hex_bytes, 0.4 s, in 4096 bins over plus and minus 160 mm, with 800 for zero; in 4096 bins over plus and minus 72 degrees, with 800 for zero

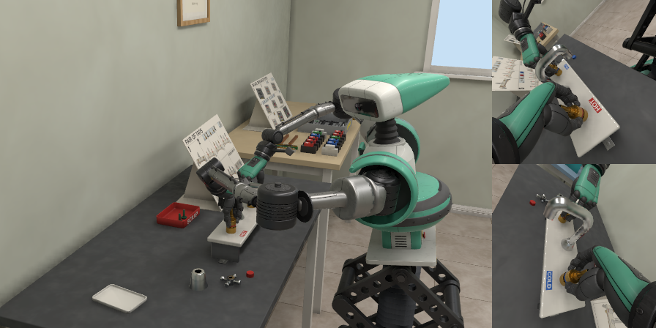R 37 702 1685, 0 100 0, -73 0 -68, 22, tips 15 28 124, 24 64 125, 6 66 125, -10 43 56, -22 42 51. L -29 702 1484, 0 100 0, -44 0 -90, 21, tips 15 -30 124, 25 -64 125, 6 -67 126, -10 -42 56, -22 -42 51. Base. Camera 812, 1 33 94, 100 -2 0

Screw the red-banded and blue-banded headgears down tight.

80C80381180F7FBB30EF28098647CA7EF7CA7F18037D67E58008008008008008007F8800805806802B38EF580B7F47F7800800800800800800800800800800800800800800800
